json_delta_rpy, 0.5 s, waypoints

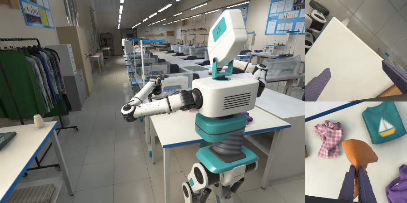R 535 -311 282, 26 0 -97, -52 -84 -14, 8. L 379 259 209, 17 -19 -97, 73 68 0, 128. Base. Camera -691 648 743, 89 -27 -37, -31 -95 -5

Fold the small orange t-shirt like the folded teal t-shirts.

{"right": {"position": {"x": 22.9, "y": -46.8, "z": 0.3}, "rotation": {"roll": 4.3, "pitch": -3.5, "yaw": -17.1}, "grip": 0.04}, "left": {"position": {"x": 0.4, "y": 0.0, "z": -0.2}, "rotation": {"roll": 0.0, "pitch": 0.1, "yaw": -0.3}}}
